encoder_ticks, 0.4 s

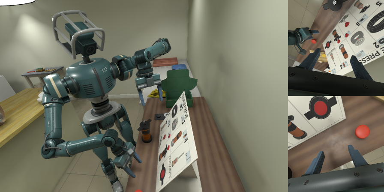R joints 45 23 -55 93 -139 77 24, 533 -57 71, 37 25 -90, 49 -87 -4, 64. L joints 119 40 -100 106 -79 80 -135, 476 129 346, 29 -10 -95, 35 94 1, 80. Torso joints 487. Base. Camera 919 -199 698, -73 47 -50, 60 79 -13
2565,2309,1418,3109,466,2929,2320,64,3401,2503,914,3255,1144,2962,510,80,487,0,0,2048

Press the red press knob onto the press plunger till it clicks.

2625,2271,1447,2943,429,2948,2398,64,3426,2478,937,3167,1168,3001,535,80,487,0,0,2048
